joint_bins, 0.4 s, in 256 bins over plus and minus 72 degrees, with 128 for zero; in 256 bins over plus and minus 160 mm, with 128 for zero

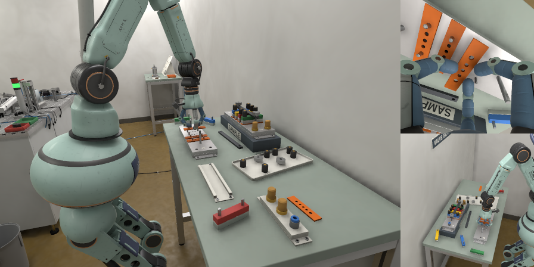R joints -24 20 130 -16 25 -50, 313 134 51, -1 -7 -100, 2 100 -7, 24, tips 0 -23 133, 15 11 131, -15 11 131. Torso joints 267. Base. Camera 116 -816 390, 21 91 -35, 97 -24 -4

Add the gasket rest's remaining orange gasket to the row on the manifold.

128 129 128 127 127 128 17 128 128 128 128 128 128 128 128 128 128 128 128 128
